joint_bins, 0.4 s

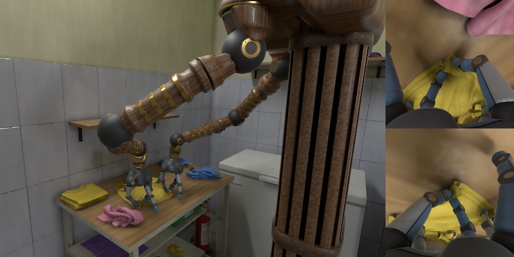R joints 36 53 -107 93 52 -68 -5, 591 -9 33, 6 17 -98, 31 93 18, 0, tips 0 -9 181, 116 0 177, 0 10 180, -124 0 174. L joints 43 59 -111 88 -123 71 136, 626 170 19, 0 0 -100, 18 98 0, 25, tips 0 22 179, 146 0 158, 0 -23 179, -146 0 157. Torso joints 527. Base. Camera -196 890 592, 57 -81 -17, -82 -58 3

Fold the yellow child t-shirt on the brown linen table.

128 128 128 128 128 128 128 0 128 128 128 128 128 128 128 128 128 128 128 128 127 128 128 128 128 128 129 13 128 123 128 128 128 128 128 133 128 128 128 128 128 128 128 128
